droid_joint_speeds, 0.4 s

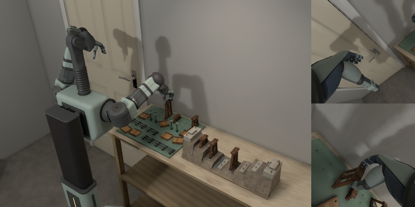R joints 106 6 48 67 44 6 -20, 659 -85 990, 1 0 -100, 100 -6 1, 56, tips 13 5 104, 20 74 105, 5 74 106, -8 34 55. L joints 162 -14 -54 100 -58 -28 6, 483 328 1309, 0 0 -100, -100 0 0, 81, tips 13 10 103, 18 -89 104, 3 -89 105, -11 -90 102. Torso joints 823. Base. Camera -822 -1152 2092, 67 53 -52, 59 -80 -6

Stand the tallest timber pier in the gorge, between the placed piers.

[0.00, 0.00, 0.00, 0.00, 0.00, 0.00, 0.00, 0.51, 0.000, 0.005, 0.000, 0.000, -0.002, 0.000, 0.000, -0.004, -0.001, 0.000, 0.000, 0.000, 0.00, 0.00, 0.00, 0.00, 0.00, 0.00, 0.00, 0.00, 0.000, 0.000, 0.000, 0.000, 0.000, 0.000, 0.000, 0.000, 0.000, 0.000, 0.000, 0.000, 0.000, 0.000, 0.000, 0.000]
